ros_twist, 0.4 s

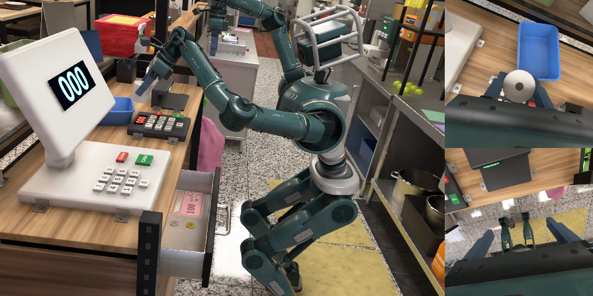R 430 -121 1160, 0 0 -100, 0 -100 0, 110. L 638 211 1073, 57 9 -82, 16 -99 1, 55. Camera 372 1414 1466, -2 -90 -43, -99 -4 12

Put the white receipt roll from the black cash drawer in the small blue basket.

right_twist: {linear: {x: 0.000, y: 0.000, z: 0.000}, angular: {x: 0.00, y: 0.00, z: 0.00}}
right_gripper: {position: 0.110}
left_twist: {linear: {x: 0.191, y: -0.081, z: -0.038}, angular: {x: -0.01, y: -0.07, z: 0.05}}
left_gripper: {position: 0.045}
